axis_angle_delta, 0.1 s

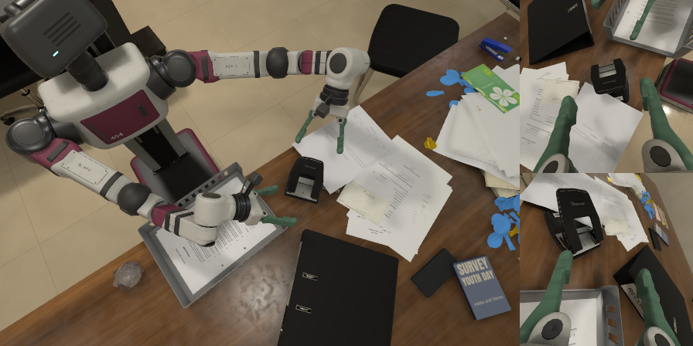R 563 236 109, 33 77 -55, 93 -17 32, 100. L 488 412 162, 39 -48 -79, -77 -64 0, 100. Camera 678 98 828, -30 18 -94, 56 83 -1

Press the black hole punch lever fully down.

right position: 0.0 0.0 -1.6
left position: 0.0 0.0 -1.7
